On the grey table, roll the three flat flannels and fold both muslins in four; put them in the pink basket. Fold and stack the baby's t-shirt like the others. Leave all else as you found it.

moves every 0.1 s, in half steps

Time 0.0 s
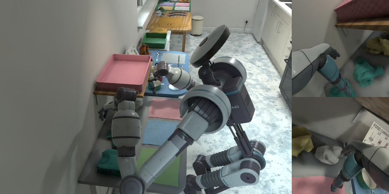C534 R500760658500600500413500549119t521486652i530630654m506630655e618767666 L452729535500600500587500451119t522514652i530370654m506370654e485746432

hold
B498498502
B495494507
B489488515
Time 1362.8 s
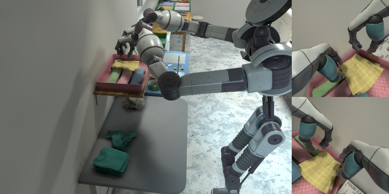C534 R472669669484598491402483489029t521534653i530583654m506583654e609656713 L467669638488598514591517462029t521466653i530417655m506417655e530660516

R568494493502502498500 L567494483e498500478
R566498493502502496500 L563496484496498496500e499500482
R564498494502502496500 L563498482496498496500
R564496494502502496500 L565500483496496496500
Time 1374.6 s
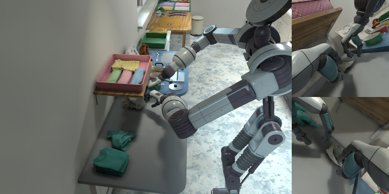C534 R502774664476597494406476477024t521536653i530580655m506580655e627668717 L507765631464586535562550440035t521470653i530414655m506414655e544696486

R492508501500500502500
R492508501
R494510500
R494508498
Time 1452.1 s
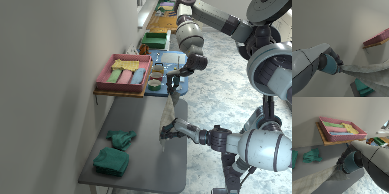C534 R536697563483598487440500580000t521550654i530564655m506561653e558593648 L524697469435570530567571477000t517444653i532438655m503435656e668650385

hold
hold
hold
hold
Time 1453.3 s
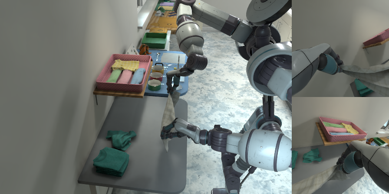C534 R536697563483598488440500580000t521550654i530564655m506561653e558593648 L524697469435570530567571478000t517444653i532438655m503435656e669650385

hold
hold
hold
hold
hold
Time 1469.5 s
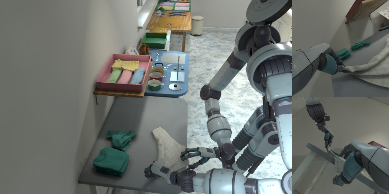C534 R562790509419557489443418492087t521504653i530612654m506612655e613743626 L506774476459584537577553465000t517443653i532437655m503435656e646705405

R476502502
R476500502
R476498502
R478498502
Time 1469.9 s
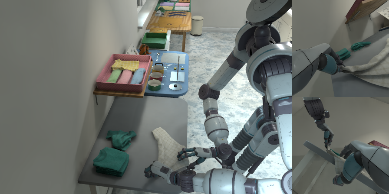C534 R557791510419557489443418492087t521504653i530612654m506612655e610742626 L506774476459584537577553465000t517443653i532437655m503435656e646705405

R480498501
R484498501t500504500i500497500m500498500
R490494501t500506500i500494500m500495500
R496492500i500494500m500495500
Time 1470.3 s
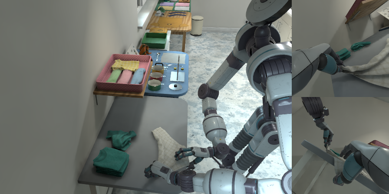C534 R554790510419557489443418492081t521508653i530609654m506610655e609741627 L506774476459584537577553465000t517443653i532437655m503435656e646705405

R502490500t500501500i500499500m500500499
R506490500t500506500i500496500m500499500
R510490499t500501500i500499500m500498500
R510492499t500501500i500498500m500498500
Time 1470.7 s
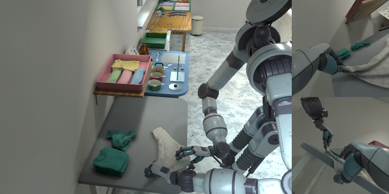C534 R554788510419557489443418492073t521512653i530605654m506608654e609741627 L506774476459584537577553465000t517443653i532437655m503435656e646705405

R510492499t500502500i500496500m500496500e496498500
R508492499t500505500i500494500m500495500
R508490499m500495500
R510494499t500499500i500499500m500499500
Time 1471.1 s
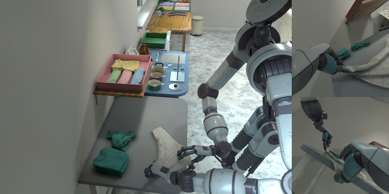C534 R556786510419557489443418492066t521515653i530600654m506602654e609741628 L506774476459584537577553465000t517443653i532437655m503435656e646705405

R512492499t501506500i500496500m500499500
R510492499t501515499i500491500m500496500
R510492499t501524497i500486498m500492499
R506492500500500498500t501521497i500488498m500492499
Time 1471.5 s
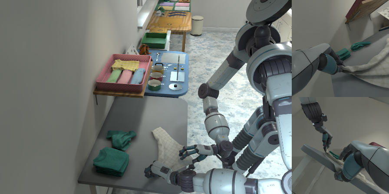C534 R559785509419558489443418492049t522525653i530590654m506598654e610741628 L506774476459584537577553465000t517443653i532437655m503435656e646705405

R504492500t500513498i500493499m500493499
R504488500500500498500t500511498i500496500m500495500
R506486500500500498500t498495501i500508502m500499501
R510486499500500496500
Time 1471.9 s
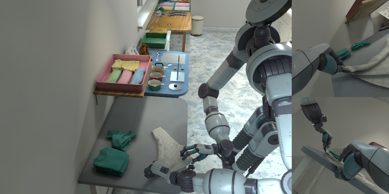C534 R559784509420559489442419492041t523526653i530585653m506591654e610741629 L506774476459584537577553465000t517443653i532437655m503435656e646705405

Rt498495500
Rt499498500
Rt500501500
hold
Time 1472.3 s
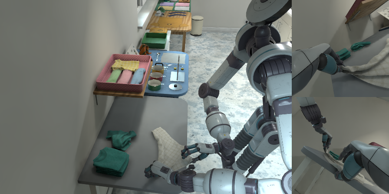C534 R561783509421560489441420492048t521523653i530592655m506592654e611741629 L506774476459584537577553465000t517443653i532437655m503435656e646705405

hold
hold
hold
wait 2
R506502500t500502500i500499500
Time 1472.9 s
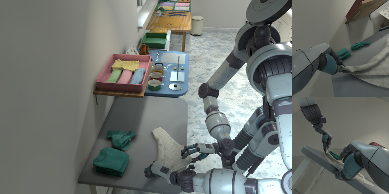C534 R560783509421560489441420492047t521524653i530592655m506592654e611741629 L506774476459584537577553465000t517443653i532437655m503435656e646705405

R512502499t501507499i500496500m500498500
R516504499t500503500i500497500m500497500
R514504499t500505500i500497500m500498500e502502496
R514504499t501514497i500491498m500495499
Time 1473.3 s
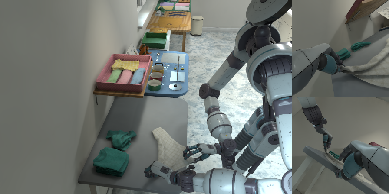C534 R563784509421560489441420492038t522530653i530587654m506589654e612742629 L506774476459584537577553465000t517443653i532437655m503435656e646705405

R510504497t500501500i500498500m500498500
Rt500503500i500497500m500498500
Rt499494502i500503501
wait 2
Rt500498500
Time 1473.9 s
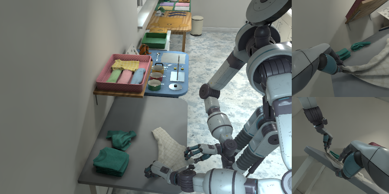C534 R564784509421560489441420492035t521530654i530586655m506586654e612742628 L506774476459584537577553465000t517443653i532437655m503435656e646705405

hold
Rt500502500i500498500m500499501
R500502502t500503500i500499500m500501501
R502502504t501510498i500495499m500498499
R502504504t500503500i500498500m500497500
R504502502t500503500i500496500m500495500
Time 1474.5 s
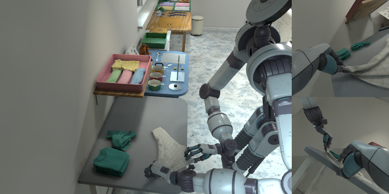C534 R565784509421560489440420492026t522537653i530582654m506585654e612742629 L506774476459584537577553465000t517443653i532437655m503435656e646705405

R504502500i500497500
R504502500t500504500i500496500m500495500
R504504500i500496500m500495500
R504504500t499504500i500496500m500495500
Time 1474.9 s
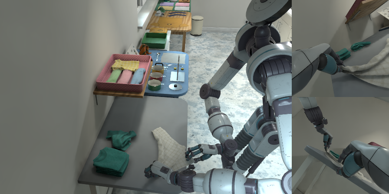C534 R565785509421560489440420492019t522539653i530578654m506578655e613743629 L506774476459584537577553465000t517443653i532437655m503435656e646705405

R504504500t499504500i500496500m500495500
R504502502t500504500i500496500m500495500
R506502502t500504500i500496500m500495500
R504502502t500504500i500496500m500495500
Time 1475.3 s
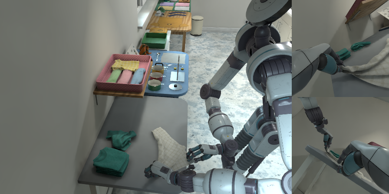C534 R566786510421560489441420492008t521544653i530573654m506572655e614743629 L506774476459584537577553465000t517443653i532437655m503435656e646705405

R502502500t500504500i500496500m500495500
Rt500504500i500495500m500495500
Rt500505500i500495500m500495500
Rt500505500i500495500m500495500
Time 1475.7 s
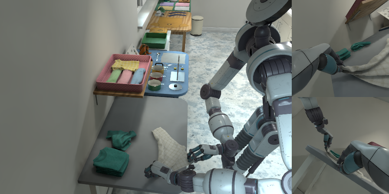C534 R567786510421560489441420492000t521548654i530568655m506566655e614743629 L506774476459584537577553465000t517443653i532437655m503435656e646705405

Rt500506500i500494500m500494500
Rt500503499i500493499
Rt501516495i499490496m500494497
Rt502529489i499482492m501490494
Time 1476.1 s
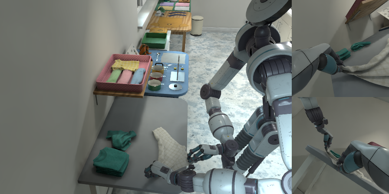C534 R567786510421560489441420492000t522547655i530565655m506564656e614743629 L506774476459584537577553465000t517443653i532437655m503435656e646705405

Rt504539483i499477489m501486492
Rm501489494
Rt504534485
hold
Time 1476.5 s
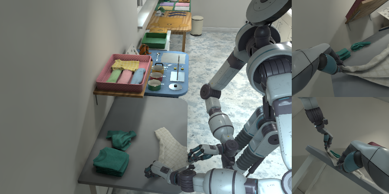C534 R567786510421560489441420492000t520552653i529565655m505561654e614743629 L506774476459584537577553465000t517443653i532437655m503435656e646705405

hold
hold
hold
hold
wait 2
